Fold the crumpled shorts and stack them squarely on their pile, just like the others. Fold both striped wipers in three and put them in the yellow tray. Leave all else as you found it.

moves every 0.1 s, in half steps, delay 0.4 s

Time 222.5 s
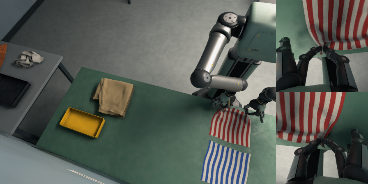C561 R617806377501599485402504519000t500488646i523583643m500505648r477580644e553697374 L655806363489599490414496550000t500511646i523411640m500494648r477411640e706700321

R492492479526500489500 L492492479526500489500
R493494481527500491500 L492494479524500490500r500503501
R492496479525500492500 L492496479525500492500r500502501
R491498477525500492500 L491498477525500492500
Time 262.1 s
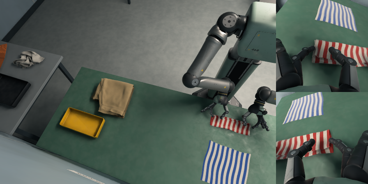C561 R603806360478557421409517538038t500471645i523603629m500527647r477598633e549729391 L650806342465557426406483531038t500528645i523397629m500473647r477397629e706724329

R500496500504500500500 L500496500504500500500
R499492498510500497500r500504496 L499492498511500495500
R498488497517500494500 L498490497519500493500
R500486496525500492500 L500488496523500491500
R499486494529500490500 L499486494526500489500
R499488494531498490500r500504496e469462503 L499488494529502487500
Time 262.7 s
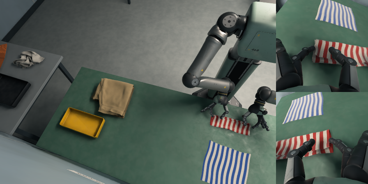C561 R603806360478558422409517538038t500471645i523603629m500527647r477598633e549728391 L650806342465558426406483531038t500528645i523397629m500473647r477397629e706723329

R499490494533496492500e475462501 L496490493531504486500
R499492494534494494500e481462495 L496490493530506484500e515456486
R498492492534494494500 L497492495531506481500
R498492492534494494500r500504496 L497492495531506481500
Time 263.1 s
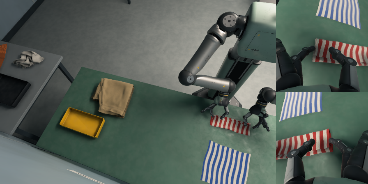C561 R602804359482571432410516541038t500471645i523603629m500527647r477598633e543723392 L650804341470571437405484528038t500528645i523397629m500473647r477397629e713718326

R499494494534494494500 L497494495530506484500
R497496495534494494500 L497494495530506484500
R497496495535494495500e502470485 L497494495529506482500
R499496494536494494500r500504497e508458474 L497496495529506482500
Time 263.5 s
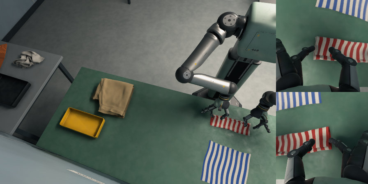C561 R601803357489587451409511540038t500471645i523603629m500527647r477598634e538715392 L649803339477587456405490529038t500528645i523397629m500473647r477397629e716709323

R499496494534496494500 L497498495528506485500
R500496496527496495500e511472479 L498498497527504486500
R499496498523496495500r500504496e513470478 L497498499520504488500
R499498498517496497500 L498496501515504491500
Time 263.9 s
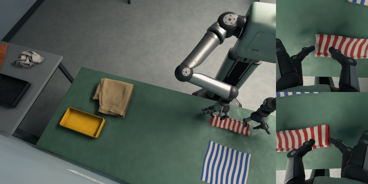C561 R601803356494596474408505538038t500471645i523603629m500527647r477597634e537708390 L649802338488596477405495531038t500528645i523397629m500473647r477397629e716702322

R498498501511498498500r500504497e508490490 L501498502509502495500
R500498500r500503498 L500498500503500498500
Rr500503497
hold
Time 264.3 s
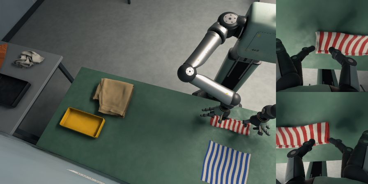C561 R601802355499600495406501535038t500471645i523603629m500527647r477600632e540701385 L648802337497600496406499534038t500528645i523397629m500473647r477397629e713700321

Rr500502498
Lt500503501i500502502m500497501r500502501
Lt500515504i500509507m500485503r500509507
Lt500529504i500519513m500473503r500518512
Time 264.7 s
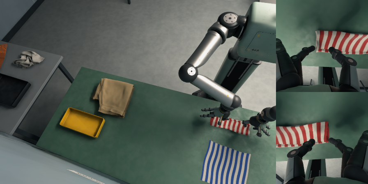C561 R600802355500600500406500535038t500471645i523603629m500527647r477602630e540700384 L648802337500600500406500535038t500528645i523397629m500473647r477397629e712699321

Lt500540500i500520513m500461500r500523514
Lt500536497i500520511m500471498r500520511
Lt500523496m500480496
Lm500491497
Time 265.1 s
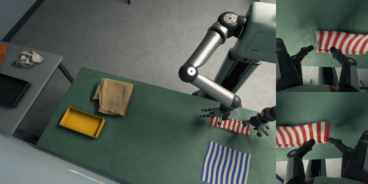C561 R600802355500600500406500535038t500471645i523603629m500527647r477601631e540700384 L648802337500600500406500535054t500536647i523402633m500464649r477403633e712699321

Lt500504498
hold
Rt500497501i500498502m500503501r500501499
Rt500485504i500491507m500515503r500494505 Lm500499500
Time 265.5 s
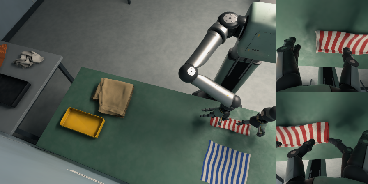C561 R600802355500600500406500534038t500471645i523603629m500527647r477601631e541700384 L648802337500600500406500535125t500573646i523424646m500430648r477424646e712699321

Rt500471504i500484511m500527503r500483511
Rt500460500i500477514m500539500r500482512
Rt500465496i500479511r500481509
Rt500478496m500520496r500490504
